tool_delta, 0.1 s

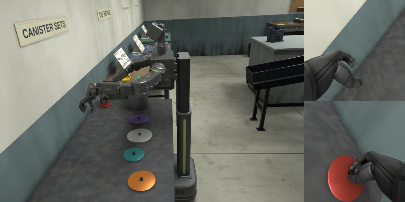R -493 887 1952, 0 100 0, -90 0 -44, 11, tips 12 26 105, 20 50 105, 5 48 105, -9 34 55, -18 32 50. L -443 636 1295, 0 100 0, 95 0 -32, 44, tips 12 -11 104, 20 -68 105, 5 -68 105, -8 -34 55, -18 -33 50. Base. Camera 908, -2 41 91, 100 5 0

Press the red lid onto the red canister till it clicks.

R500500491500500500489t500505500i499500499m500496500r500500500l500500500 L500500500500500500501t500500500i500500500m500500500r500500500l501500500 B500500500
